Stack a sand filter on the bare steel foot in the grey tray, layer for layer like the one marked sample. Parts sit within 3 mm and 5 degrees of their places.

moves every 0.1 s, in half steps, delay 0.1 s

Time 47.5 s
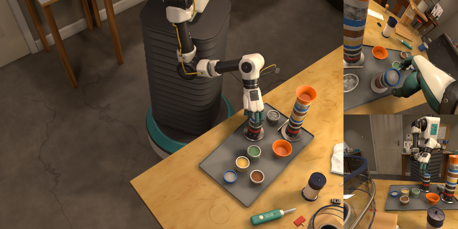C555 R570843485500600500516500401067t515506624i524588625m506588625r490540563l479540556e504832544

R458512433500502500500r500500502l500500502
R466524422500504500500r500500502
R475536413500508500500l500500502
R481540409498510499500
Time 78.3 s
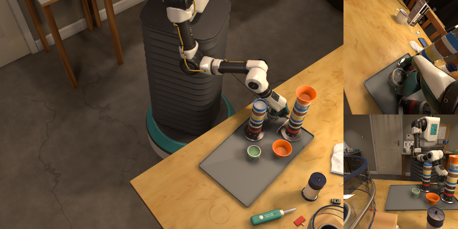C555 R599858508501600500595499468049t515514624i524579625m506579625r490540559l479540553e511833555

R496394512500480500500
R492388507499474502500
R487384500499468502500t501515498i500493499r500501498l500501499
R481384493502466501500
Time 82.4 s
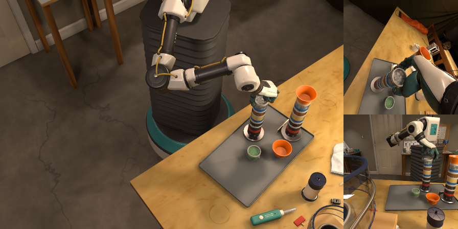C555 R577818488500600500591500541069t515505625i524588626m506589626r490542557l478541552e482791494

R537522458i500509500r501497504l501499505
R547542452500496500500m500502500r501498504l501499504
R552562450500496500500l501499504
R551574448498494499500r500500502l500500502
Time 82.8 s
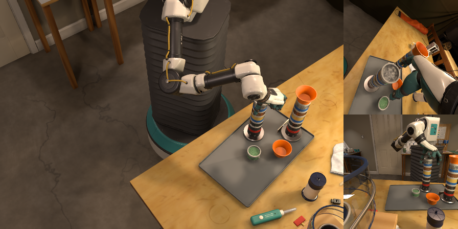C555 R586826478500600501590499543093t515493624i524601626m506601625r491539564l479539558e499803500

R549582449r500501501l500500501
R545586451497496501500r499501501l500500501
R543586459497496501500r499501501
R541582467498496499500r500500501
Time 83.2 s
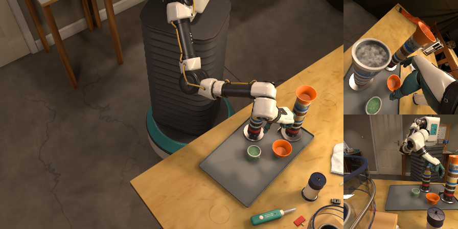C555 R594842469500600501589500546093t515493624i524601626m506601626r490540565l479539559e518806507

R532574476496496498500r500500501
R523564485
R513546491
R507530495
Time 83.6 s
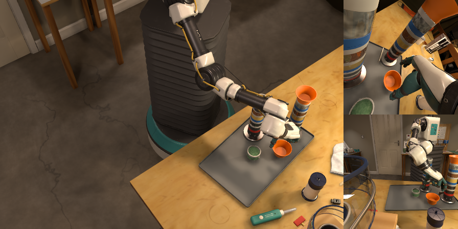C555 R601857464500600501588499548093t515493624i524601626m506601626r490540566l479539560e530803509

R503516499
R499508502
hold
R499496502500500500500
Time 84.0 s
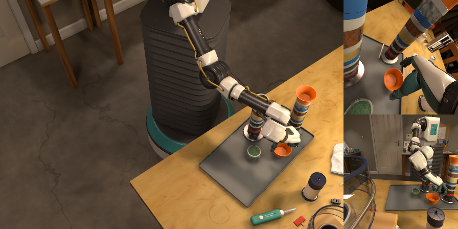C555 R602861463500600500588500548093t515493624i524601626m506601626r490540566l479539560e531803509

hold
hold
R498496504
R496500503500498500500
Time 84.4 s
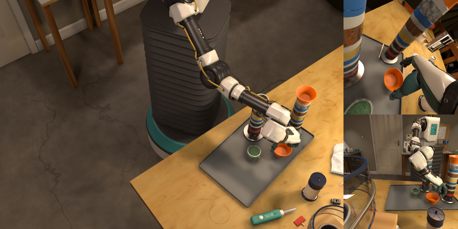C555 R602861463500600500588500548093t515493624i524601626m506601626r490540566l479539560e531802509

R496506503500496500500
R496514503500496500500
R495526504500496500500
R495532504
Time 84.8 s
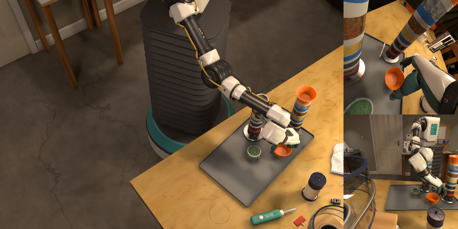C555 R601864463500600501586500550093t515493624i524601626m506601626r490540566l479539560e534801509

R498528504498498499500
R498518504
R498510504
R496504503
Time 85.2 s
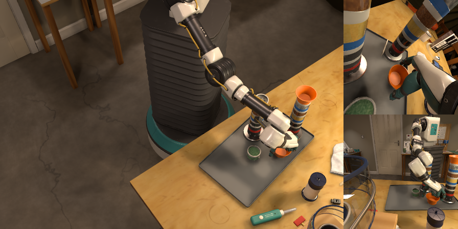C555 R601870463500600500586500551093t515493624i524601626m506601626r490540566l479539560e537798509

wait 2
R498494504
hold
Rt500505500i499494500m500495500
Rt500511500i499488500m500489500
Rt500511500m500489500
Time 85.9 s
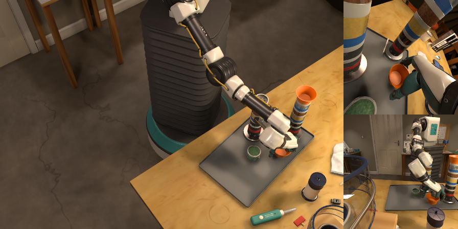C555 R601870463500600500586500551086t515496625i524596626m506598626r490540566l479539560e537798509

Rt500510500i500490500m500488500
Rt500499500i500501500m500500499
Rt501502500i500499500m500501499r500500499l500500499
Rt501508500i500498500m500500499r500500497l501500497
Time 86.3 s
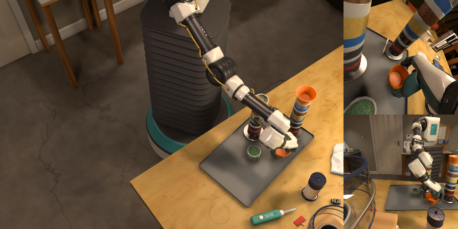C555 R601870463500600500586500551071t515503625i523590626m506588625r490540566l479539560e537798509

Ri500496500m500497500
Rt500510500i500493500m500495500r500500497l501500497
R498490504i500492500m500494500r500500497l501500498
R497484505t500509500i499492500l500500498
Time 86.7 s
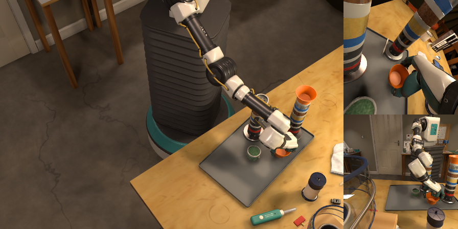C555 R601870463500600500586500551066t515506624i524588625m506587625r490540562l479539556e537798509

R495470504t500510500r500500497l500500498
R495456504l500500498
R493434505r500501497l500501498
R491420509
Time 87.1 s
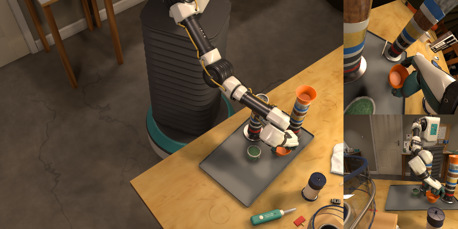C555 R601864463501600500586500551066t515506624i523588625m506587625r490540559l479540554e532802509

R487406512500498500500t501510500l500501498
R485396512
R482392513r500501499
R479390514502498501500
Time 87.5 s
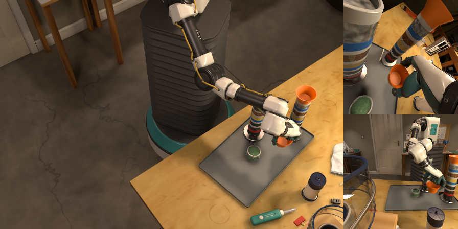C555 R598843465501600499586500552066t515506624i523588625m506587625r490541557l478541552e523804506

R477390518
R477390519r499501499l500501499
R475392523500498500500
R470396527
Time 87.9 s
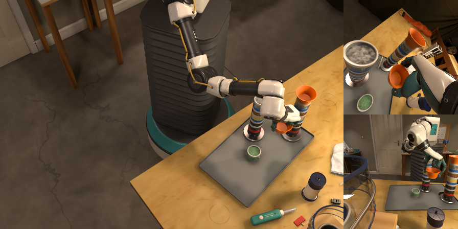C555 R594824468500600500585500552066t515506624i523588625m506587625r490542556l478541551e517800501

R467402535502498501500
R463414542502498501500
R458432548502496501500
R454452551
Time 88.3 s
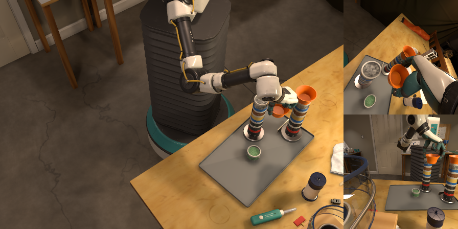C555 R588806475500600499584500554066t515506624i523588625m506587625r490542556l478542551e507795495

R455472553
R457488552
R467502544502498501500
R476508535
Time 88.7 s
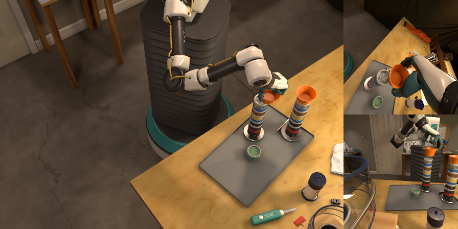C555 R578802486500600499583501555066t515506624i523588625m506587625r490542556l478542551e491788491

R486508522
R491504513
hold
R500498504
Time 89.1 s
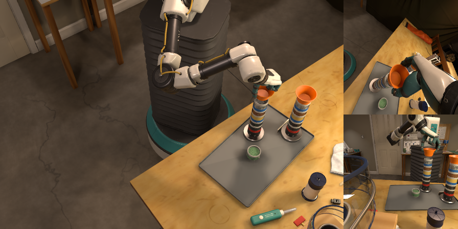C555 R576803489500600500583500555066t515506624i523588625m506587625r490542556l478542551e485784490

R501498503
hold
hold
R502506501499500497500
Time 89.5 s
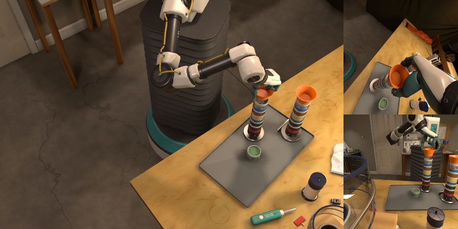C555 R576804489500600500583500555066t515506624i523588625m506587625r490542556l478542551e485784490

R502516501497500496500
R504518502497500496500
R504516502
R504514502
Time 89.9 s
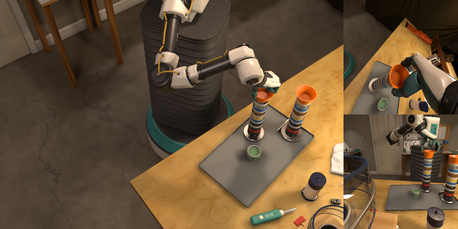C555 R576808488502600499583499555066t515506624i523588625m506587625r490542556l478542551e484785490

R502512501
R501508503
R500506504
R500504504
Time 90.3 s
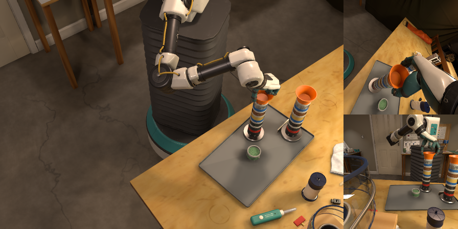C555 R576810488502600499583499555066t515506624i523588625m506587625r490542556l478542551e483786491

R501504503
R501500503
hold
hold
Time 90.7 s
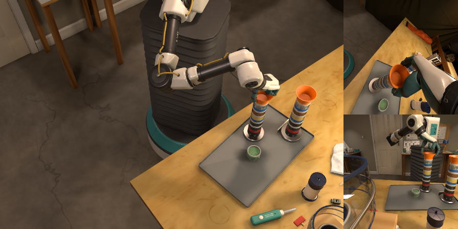C555 R576811489502600499583499555065t515507624i524587625m506586625r490542556l478542551e483786491

R501498503t500506500i500495500r500501500
Rt500502500i500498500m500499500
Rt500499500i500501500m500501500r500499500
Rt500497500i500504500m500504500r500499500
Rt500495500i500505500m500506500
Rt500488500i500510500m500512500r500500503l500498504
Rt500490500i500509500r500499503l500499503
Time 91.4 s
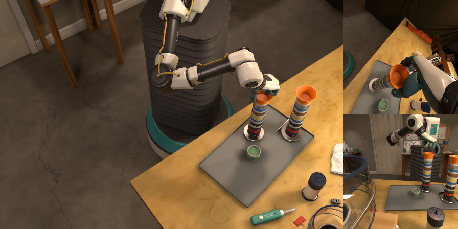C555 R576811489502600499583499555074t515502624i524592625m506591625r490542556l478542551e483786491

Rt500495500i500505500r500499507l501498506
Rl501500503
Rl500500503
R501496503r500500502l500500502
